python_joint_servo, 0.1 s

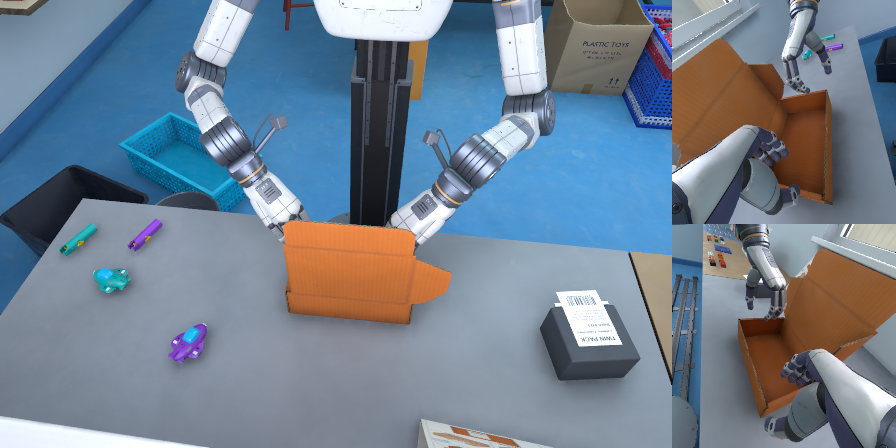R joints 11 33 -25 107 59 -70 -12, 439 -126 879, -22 19 -96, 69 73 -2, 59, tips 15 10 125, 21 84 125, 4 84 125, -12 85 121, -27 87 109. L joints 13 20 -23 106 45 -78 -22, 465 90 881, -10 -6 -99, -59 81 1, 43, tips 15 -20 124, 21 -77 125, 4 -79 125, -13 -79 122, -27 -81 110. Torso joints 798. Base. Camera 1093 57 1608, -67 -11 -74, -14 99 -1
right.servo_j([0.193, 0.569, -0.442, 1.871, 1.029, -1.218, -0.204])
right.gripper.move(0.059)
right.move_thumb(0.015, 0.010, 0.125)
right.move_index(0.021, 0.084, 0.125)
right.move_middle(0.004, 0.084, 0.125)
right.move_ring(-0.012, 0.085, 0.121)
right.move_little(-0.027, 0.087, 0.109)
left.servo_j([0.221, 0.347, -0.401, 1.850, 0.780, -1.361, -0.383])
left.gripper.move(0.043)
left.move_thumb(0.015, -0.020, 0.124)
left.move_index(0.021, -0.077, 0.125)
left.move_middle(0.004, -0.079, 0.125)
left.move_ring(-0.013, -0.079, 0.122)
left.move_little(-0.027, -0.081, 0.110)
torso.move(0.798)
base.move(0.000, 0.000, 0.000)

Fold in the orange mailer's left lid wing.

right.servo_j([0.282, 0.484, -0.611, 1.827, 0.865, -1.172, -0.367])
right.gripper.move(0.063)
right.move_thumb(0.015, 0.009, 0.125)
right.move_index(0.021, 0.086, 0.125)
right.move_middle(0.004, 0.086, 0.125)
right.move_ring(-0.012, 0.086, 0.121)
right.move_little(-0.027, 0.089, 0.109)
left.servo_j([0.178, 0.404, -0.262, 1.865, 0.901, -1.439, -0.316])
left.gripper.move(0.046)
left.move_thumb(0.015, -0.016, 0.124)
left.move_index(0.021, -0.076, 0.125)
left.move_middle(0.004, -0.078, 0.125)
left.move_ring(-0.013, -0.078, 0.122)
left.move_little(-0.027, -0.079, 0.109)
